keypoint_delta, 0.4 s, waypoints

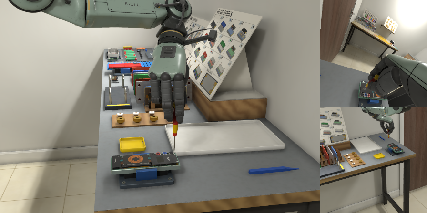R 35 280 702, 2 99 -12, -21 -11 -97, 1, tips 21 44 149, 31 66 151, 8 63 149, -14 51 70. Base. Camera 425, 0 35 94, 100 0 0

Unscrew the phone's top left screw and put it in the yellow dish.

R500507499500500498502501507t500504499i499495498m500500500r500499501 B500500500
